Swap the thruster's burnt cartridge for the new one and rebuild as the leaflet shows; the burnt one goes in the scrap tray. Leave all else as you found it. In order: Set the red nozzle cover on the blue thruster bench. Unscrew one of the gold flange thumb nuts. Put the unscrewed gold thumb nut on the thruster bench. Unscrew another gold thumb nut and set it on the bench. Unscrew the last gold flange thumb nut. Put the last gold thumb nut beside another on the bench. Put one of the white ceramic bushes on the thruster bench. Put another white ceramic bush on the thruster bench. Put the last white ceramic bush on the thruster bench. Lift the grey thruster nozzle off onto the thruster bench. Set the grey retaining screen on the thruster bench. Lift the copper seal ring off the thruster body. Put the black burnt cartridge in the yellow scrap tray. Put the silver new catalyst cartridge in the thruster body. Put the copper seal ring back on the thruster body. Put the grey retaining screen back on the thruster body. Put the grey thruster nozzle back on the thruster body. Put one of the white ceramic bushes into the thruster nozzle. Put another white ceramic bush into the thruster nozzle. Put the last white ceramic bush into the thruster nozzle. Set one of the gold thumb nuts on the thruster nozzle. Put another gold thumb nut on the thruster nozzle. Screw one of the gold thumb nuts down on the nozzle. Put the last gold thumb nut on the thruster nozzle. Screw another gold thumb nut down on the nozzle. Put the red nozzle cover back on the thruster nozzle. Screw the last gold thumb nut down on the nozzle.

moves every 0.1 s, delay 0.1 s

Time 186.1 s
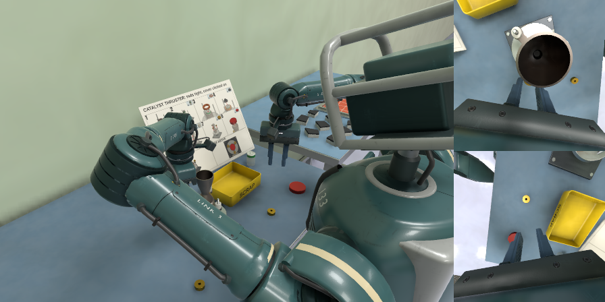C530 R539637457500600499401500516029e612581477 L472640420500600500535501406027e467567347

L523500510e509494510
L517500501
L501500491
L483500487
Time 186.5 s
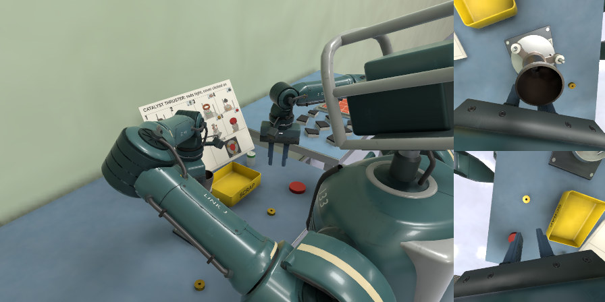C530 R539637457500600499401500516029e612581477 L479640421499600500535501406027e469565348

L477499491
L484500501
L499500509
L517500513
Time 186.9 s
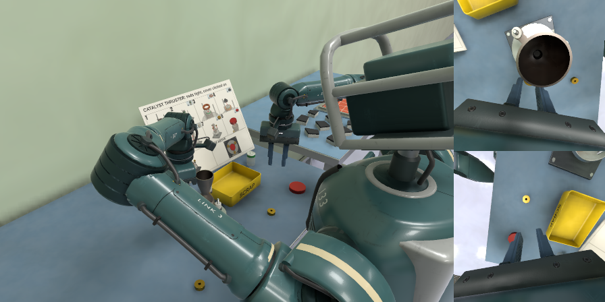C530 R539637457500600499401500516029e612581477 L472640420500600500535501406028e468567347

L523500510
L517499501
L501500492
L483500487
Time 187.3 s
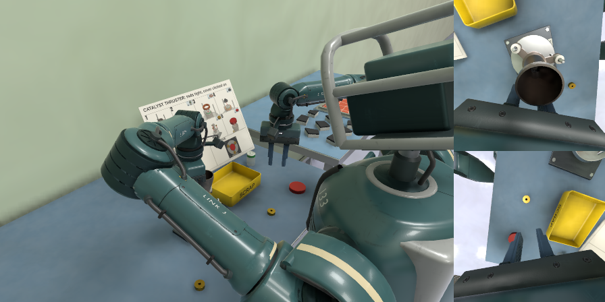C530 R539637457500600499401500516029e612581477 L479640421500600500535500406027e469566348

L477500491
L484500501
L499499510e506500511
L517500514
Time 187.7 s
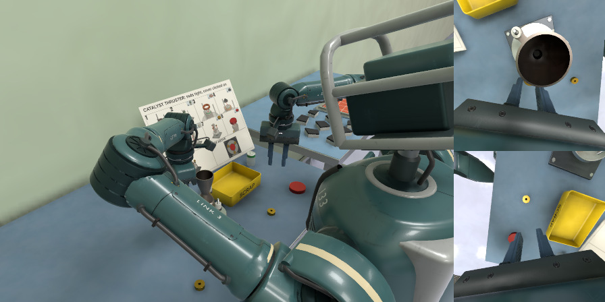C530 R539637457500600499401500516029e612581477 L472640419500600501535501406027e467567346

L524500510
L517500501
L500500491
L483500486
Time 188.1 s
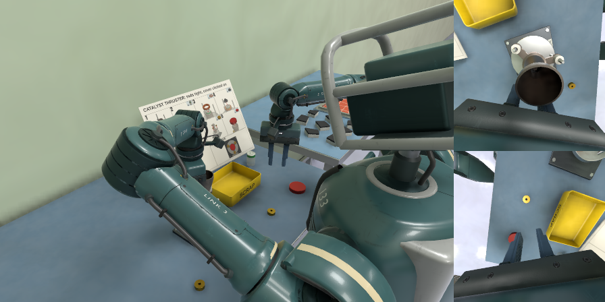C530 R539637457500600499401500516029e612581477 L479640422500600500535500406027e470565349

L477500491
L484500501
L499500509
L517500513
